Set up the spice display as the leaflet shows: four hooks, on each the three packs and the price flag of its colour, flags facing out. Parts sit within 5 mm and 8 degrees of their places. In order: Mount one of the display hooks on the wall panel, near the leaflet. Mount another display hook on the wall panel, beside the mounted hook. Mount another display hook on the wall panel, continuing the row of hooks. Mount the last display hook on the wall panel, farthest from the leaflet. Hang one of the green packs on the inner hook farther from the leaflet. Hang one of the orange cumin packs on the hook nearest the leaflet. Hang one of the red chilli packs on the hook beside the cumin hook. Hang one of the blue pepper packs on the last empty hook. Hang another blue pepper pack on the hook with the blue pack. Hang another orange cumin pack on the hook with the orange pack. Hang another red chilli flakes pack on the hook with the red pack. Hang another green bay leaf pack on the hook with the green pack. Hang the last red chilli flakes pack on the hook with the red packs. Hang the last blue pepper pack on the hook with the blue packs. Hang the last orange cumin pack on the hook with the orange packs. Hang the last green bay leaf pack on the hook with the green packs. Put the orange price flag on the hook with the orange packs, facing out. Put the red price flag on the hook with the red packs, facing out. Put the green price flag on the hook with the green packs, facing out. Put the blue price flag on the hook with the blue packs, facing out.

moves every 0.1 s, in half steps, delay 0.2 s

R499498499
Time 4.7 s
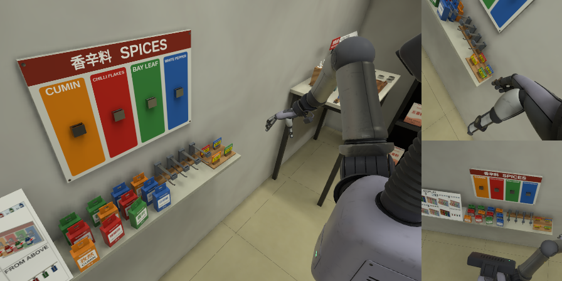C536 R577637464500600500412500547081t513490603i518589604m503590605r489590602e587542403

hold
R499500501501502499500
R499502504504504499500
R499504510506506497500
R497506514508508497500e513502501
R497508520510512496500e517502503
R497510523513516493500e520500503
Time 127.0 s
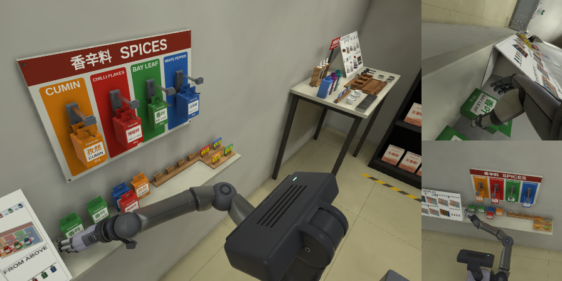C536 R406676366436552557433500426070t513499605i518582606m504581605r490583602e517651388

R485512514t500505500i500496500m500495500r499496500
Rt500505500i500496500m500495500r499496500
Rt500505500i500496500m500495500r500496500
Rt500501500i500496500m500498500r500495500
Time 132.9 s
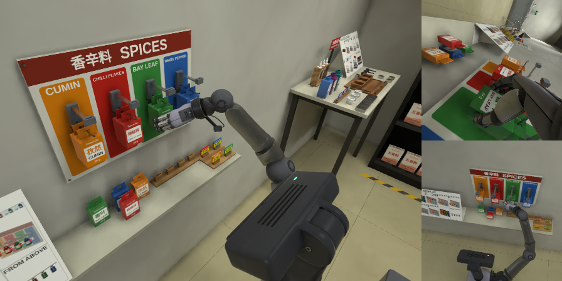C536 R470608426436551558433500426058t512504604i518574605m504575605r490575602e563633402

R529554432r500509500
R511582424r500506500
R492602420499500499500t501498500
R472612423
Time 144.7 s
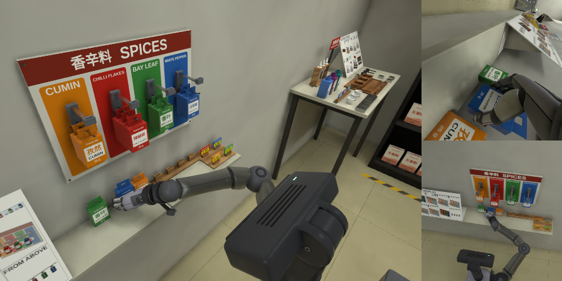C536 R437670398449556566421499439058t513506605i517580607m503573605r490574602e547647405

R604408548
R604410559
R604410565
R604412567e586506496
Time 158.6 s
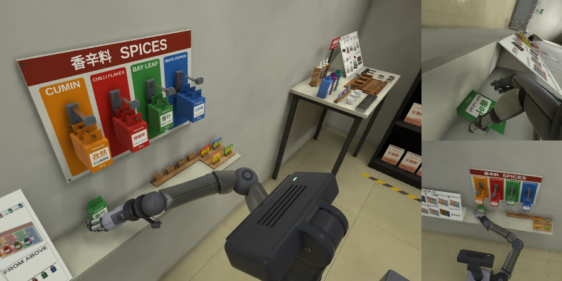C536 R423673380439556556433500426081t512492604i518586605m503586605r489587602e535644399

R475520520501498499500m500495500
R465530530t500506500i500496500m500495500r500496500
R463532531t500505500i500496500m500495500r500496500
R468526527t500506500i500496500m500495500r500496500
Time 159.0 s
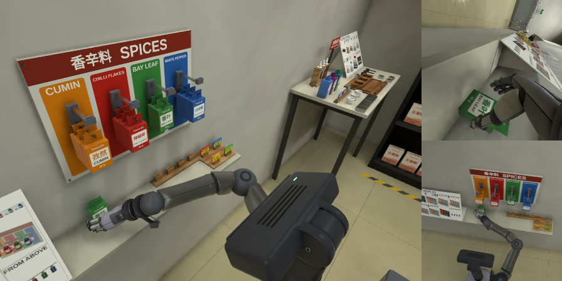C536 R421675382439556556433500426072t512498604i518583606m503582605r489583602e534645398

R475522520t500506500i500496500m500495500r500496500
R485512514t500506500i500496500m500495500r500495500
Rt500506500i500496500m500495500r500495500
Rt500505500i500496500m500495500r500495500
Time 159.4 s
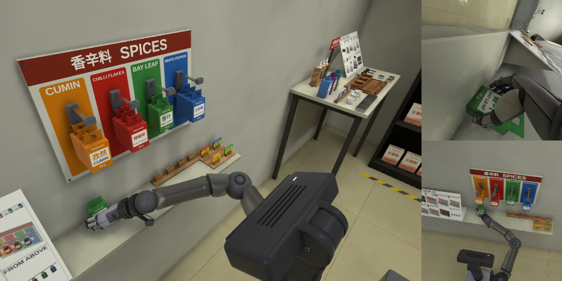C536 R416679387439556556433501425060t512504604i518577606m503576605r489578602e530647397

Rt500499500i500496500m500501500r500495500
Rt500501500i500501500m500499500r500495500
Rt501507500i500499500r501500500
Rt501511500i500497500m500497500r500499500
hold
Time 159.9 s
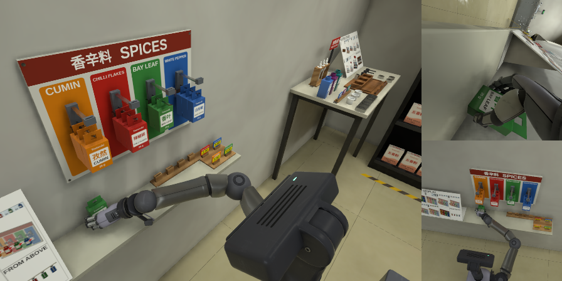C536 R415680387438556556433501425057t512505604i518574606m503574605r489572602e529648397

Ri500496500m500496500
hold
R501496499
R510476496e510496505
R523452498
R548422507
R572402515
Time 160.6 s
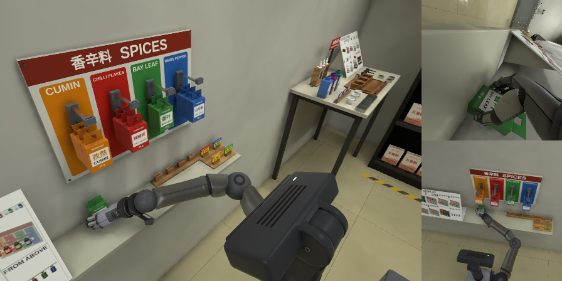C536 R416678387438556556433501425054t513507605i518574605m503573605r489573602e529647397

R591392525
R604390526t499509499e598464526
R612396527500502500500e605472525
R617400526e607480521
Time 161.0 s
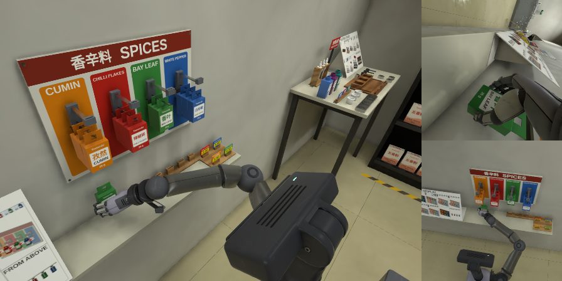C536 R427664390438556556433501426054t513507605i518574605m503573605r489573602e539641400

R622406526e608486517
R625410526
R628410526
R626410527
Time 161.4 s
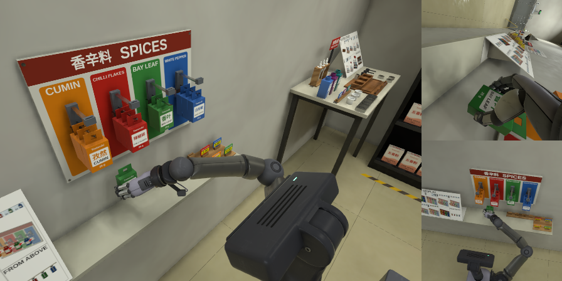C536 R445648394439556556433500426054t513507604i518574605m503573606r489573602e555638403

R623408530
R618406535
R604398545500502500500
R588390557t498509500r501498500e531494493
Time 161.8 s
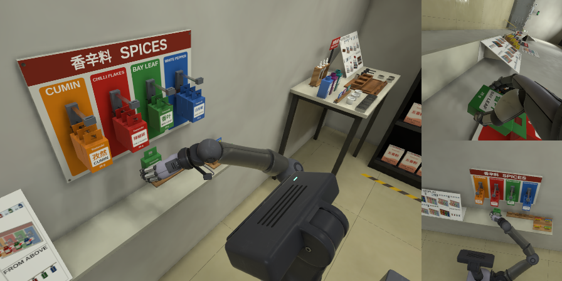C536 R465634399439555556433500426054t513507604i518574605m503573606r489573602e571637404

R567384569
R547386574
R522400564
R504420548
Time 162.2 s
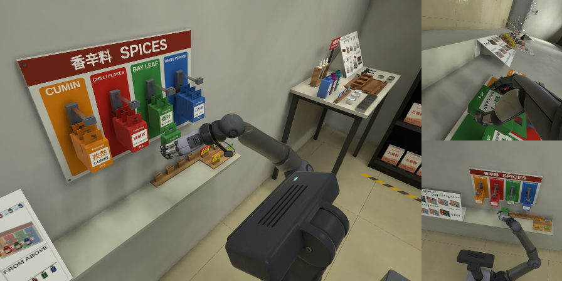C536 R479617409439555557432500427054t512507604i518573605m503573606r490573602e578636402

R495448530
hold
hold
hold
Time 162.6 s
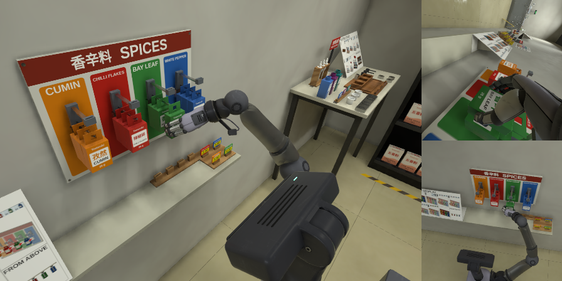C536 R480606417439556556432500426054t512507604i518573605m503573606r490573602e573631401

hold
hold
R487502507
R477506516501498501500t501509499r500498500
R469512523
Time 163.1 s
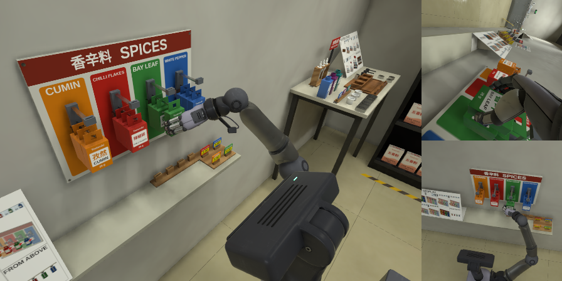C536 R480605417439555557432500427054t512507604i518573605m503573606r490573602e572630400

R472516523
R481514515
hold
hold
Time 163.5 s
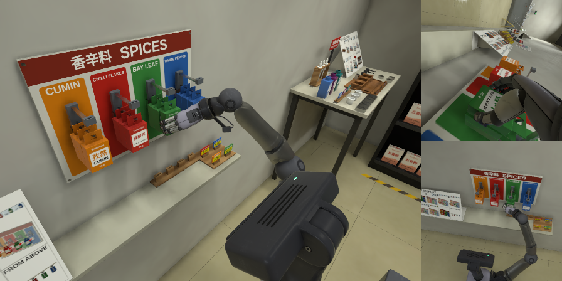C536 R476607421438555556433500426054t513507604i518573605m503573606r490573602e569630400

R499500499501500499500
hold
R499498499
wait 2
Rt499507500i500497500m500498499
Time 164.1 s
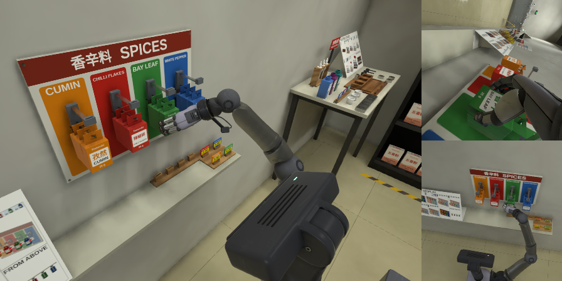C536 R475608422439555557433501426054t513507604i518573605m503573606r490573602e569631401

R500500497t500502500i500499500m500499500r500499500
R502502496t500499500i500501500m500501500r500501500
R504504493t500498500i500502500m500502500r500503500
R518502481t500497500i500504500m500504500r500504500
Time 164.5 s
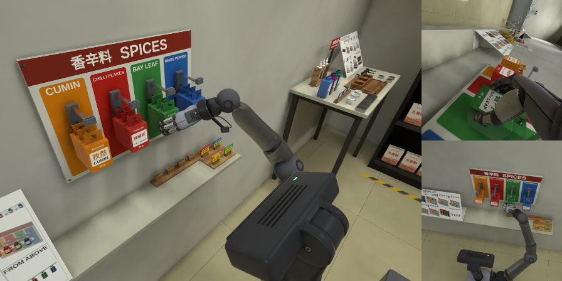C536 R475608422439555557433501426055t513506604i518574605m503574605r490573602e568630401

R537502463t500496500i500505500m500505500r500505500
R562498440t500491500i500508500m500508500r500507500e559518502
R582496421i500505500m500505500
R594496410
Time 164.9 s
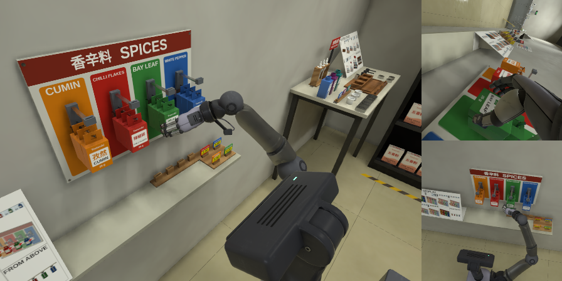C536 R478608418439555557433501426064t513502604i518579606m503578605r490578602e571631401

R597496407
R585496418
R568498435
R543498458
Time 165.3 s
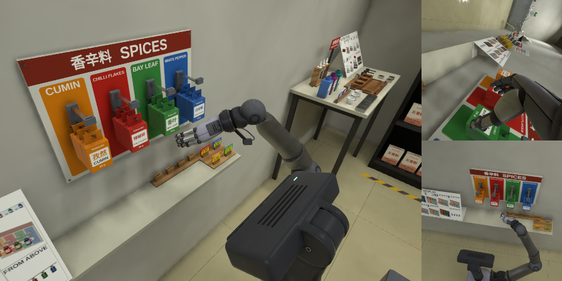C536 R493608405439555557432501426074t513496604i518583606m503582605r490583602e583634400

hold
hold
hold
hold
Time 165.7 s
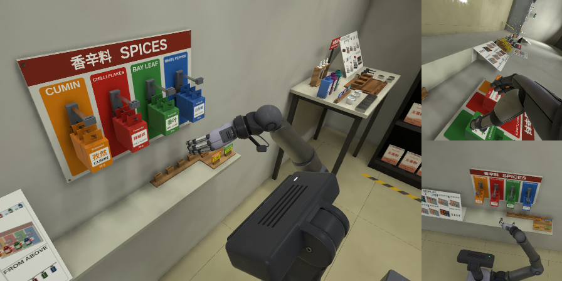C536 R500608399439555557433501426074t513496604i518583606m503582605r490583602e589636399

hold
R497494497
R497486497e497490503
R497474497e497478503
R499462499e498464504
R499448499e501452501
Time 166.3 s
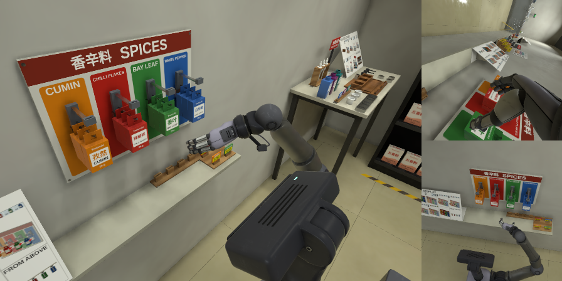C536 R500606398439555557433501426074t513496604i518583606m503582605r490583602e589635399

R499436499e499442499
R499432499e496438498
R500432497e496438498
R500436497e499442499
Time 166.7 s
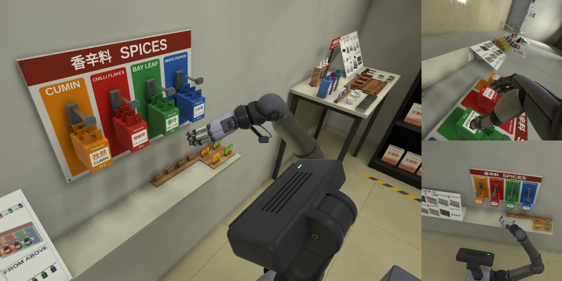C536 R500598398439555557433501426074t513496604i518583606m503582605r490583602e589628399

R499442499e500446500
R499446499e501448501
R499446499e501446501
R499442499e503444500
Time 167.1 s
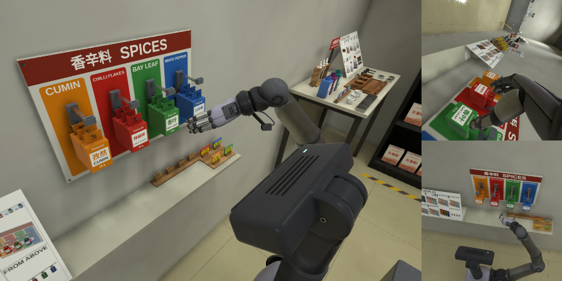C536 R500589398439555557433501426074t513496604i518583606m503582605r490583602e588619399

R499442499e503444500
R499440499e501442499
R499444499e500444500
R499446499e501446501
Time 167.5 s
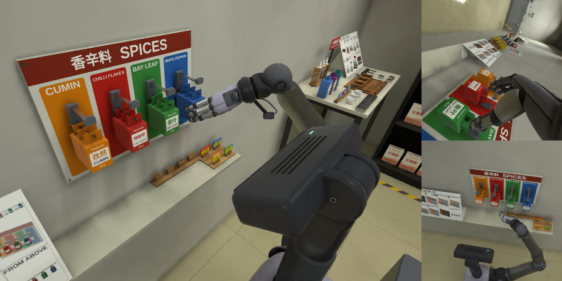C536 R500580399439555557433501426074t513496604i518583606m503582605r490583602e588610399

R499442499e500444500
R499442499e500444500
R499444496e501446501
R499442496e501444501
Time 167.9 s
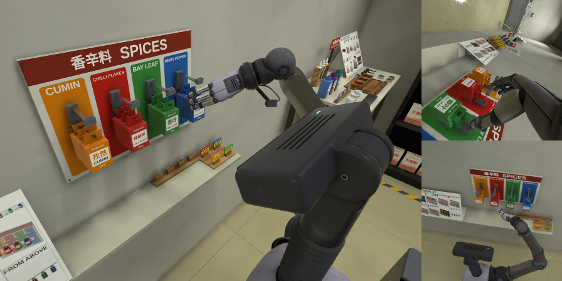C536 R500571399439555557433501426074t513496604i518583606m503582605r490583602e588601399

R497442497e503442500
R499440499e503442500
R499438499e501440499
R499440499e500442500
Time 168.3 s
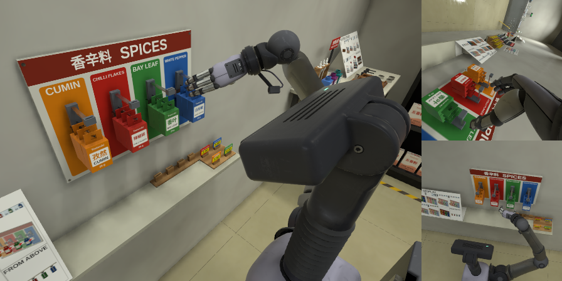C536 R500562398439555557433501426074t513496604i518583606m503582605r490583602e588592399

R499442499e500444500
R499448499e503448500
R499456499e507454502
R500468497e507466502
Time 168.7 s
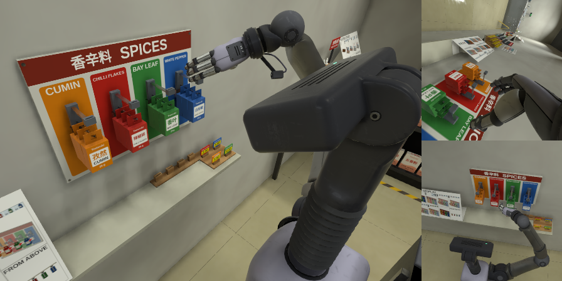C536 R500553399439555557433501426074t513496604i518583606m503582605r490583602e588583399

hold
hold
R497496497
hold
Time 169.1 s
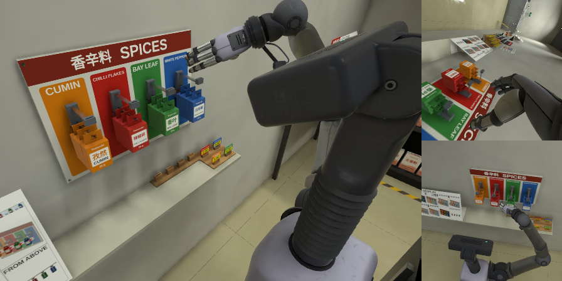C536 R500548398439555557433501426074t513496604i518583606m503582605r490583602e589577399

hold
B502496500
B508486500
B516472500
B522460500
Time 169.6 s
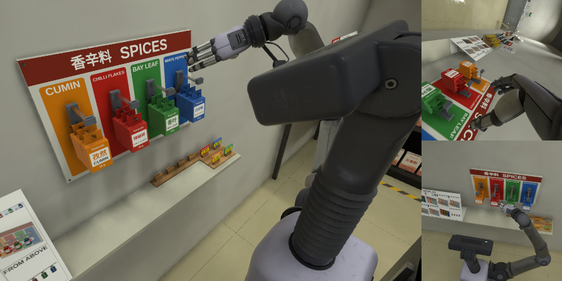C536 R500548399439555557433501426074t513496604i518583606m503582605r490583602e589576400

B525454499
B524455499
B520462500
B514474500
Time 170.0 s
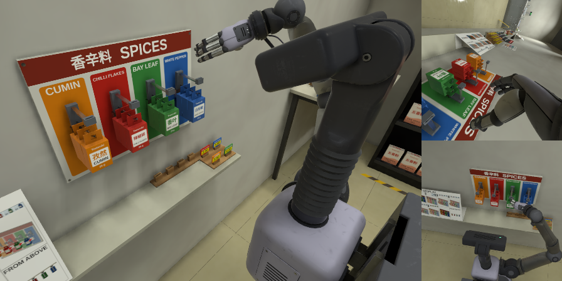C536 R505548419439555557432501426074t513496604i518583606m503582605r490583602e594576417

B507489500
hold
hold
hold
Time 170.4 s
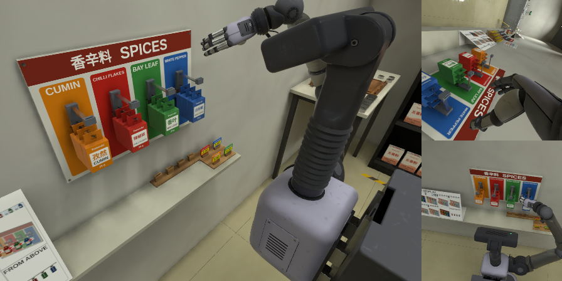C536 R508548430439555556433501426074t513496604i518583606m503582605r490583602e597576430

hold
hold
hold
hold
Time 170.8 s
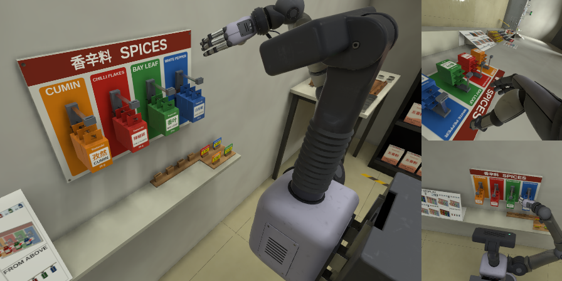C536 R508548429439555557433501426074t513496604i518583606m503582605r490583602e597576429

hold
hold
hold
R501514504494506500500t500509501i500493500m500493500r500493500
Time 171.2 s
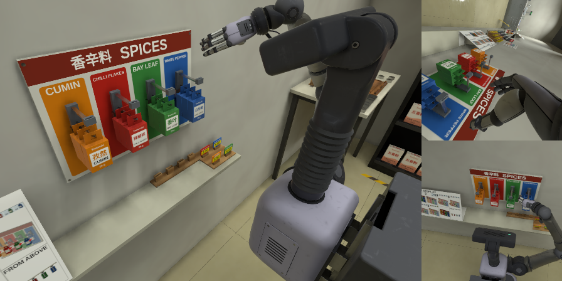C536 R507548429439555557433501426074t513496604i518583606m503582605r490583602e597576429

R501532510486512500500t500514501i500489500m500488500r500489500
R505558520475518499500t500513500i500489500m500488500r500489500
R509576527466524499500t500510500i500490500m500488500r500489500
R512592533463528499500t500509500i500489500m500488500r500488500
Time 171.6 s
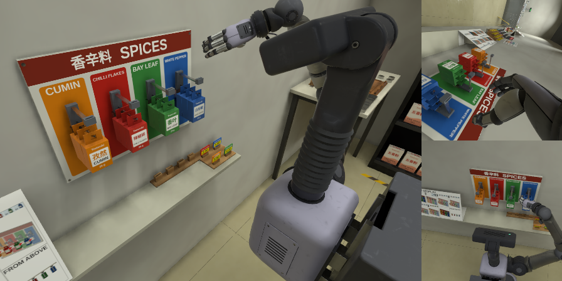C536 R508551430441557557430498429056t513505605i518574606m503574605r490574602e598577430

R511600536460532499500t500510500i500489500m500495500r500490500
R513606537459532497500t500504500i500495500m500494500
R513608537458532499500t500504500i500496500m500497500
R514606536458532499500t500502499i500497499m500498499
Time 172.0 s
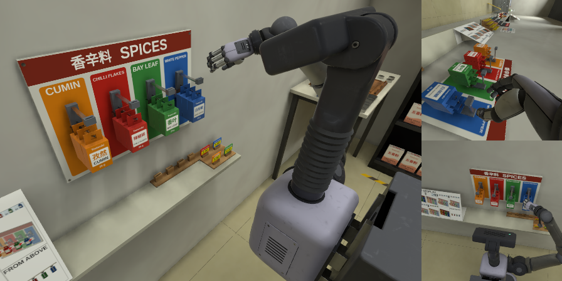C536 R510565435449569552420485442033t513517605i518561606m503562606r490561603e604585430

R514602536459532497500t500507498i500495499m500498499
R514596533459532497500t500501500i499500500m500499500
R513590532459532497500i500501500
R514588530458534499500
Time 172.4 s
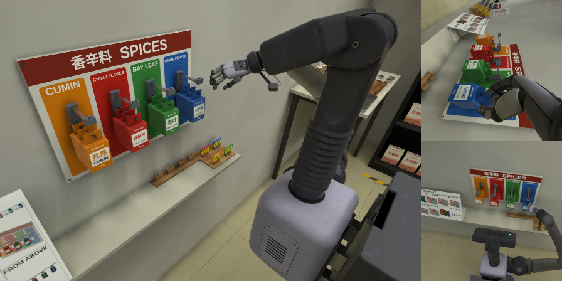C536 R513582441459580543411475461024t513521604i518557605m503559605r490560602e610593429

R514586530458534499500i500501500
R516590532459532497500
R516592532459532497500
R519596532459532497500
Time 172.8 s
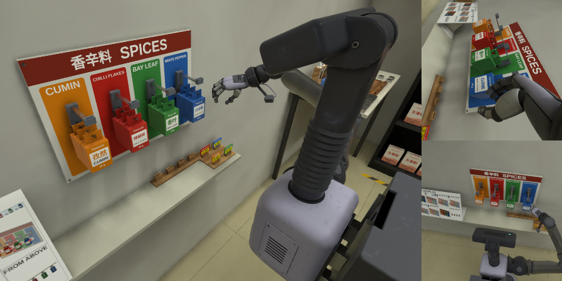C536 R515597446466589531406470484027t512519605i518559605m503559605r490560602e615599427

R519598532460534499500
R516596532459532500500
R516594532459532500500
R513592534458532499500
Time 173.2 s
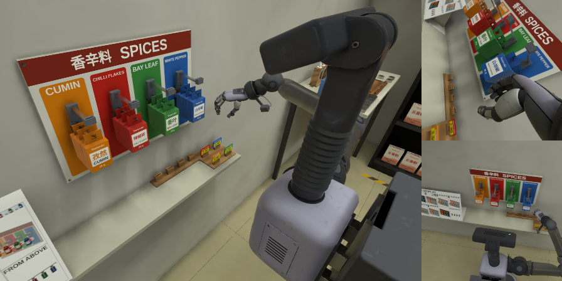C536 R518612451471594515405470508027t512519605i517559605m503559605r490560602e618604424

R513594537459532497500
R513600540459534497500
R511606544459534497500
R511608547459534497500
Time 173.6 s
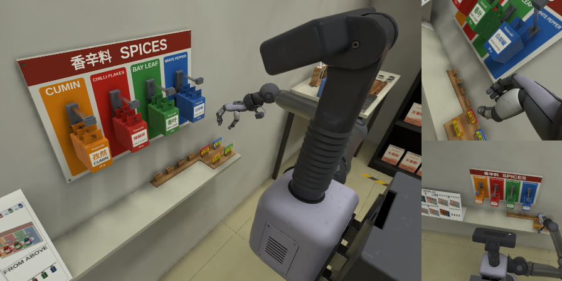C536 R521627456473596498408475531027t512519605i517559605m503559605r490560602e621607423

R508606547459532497500
R507604548460532499500
R505602547460532499500
R500594544463530499500
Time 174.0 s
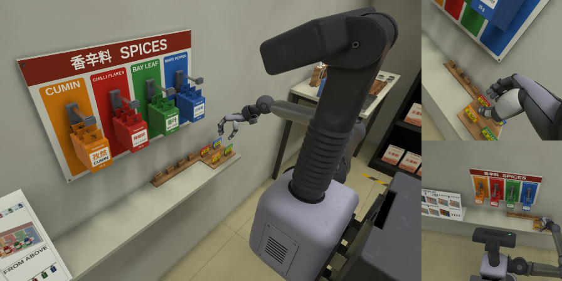C536 R522644463472594481415485551027t512519605i517559605m503559605r490560602e620608423

R493586537468526497500
R481574529479518498500
R471562519
R476542512497506500500
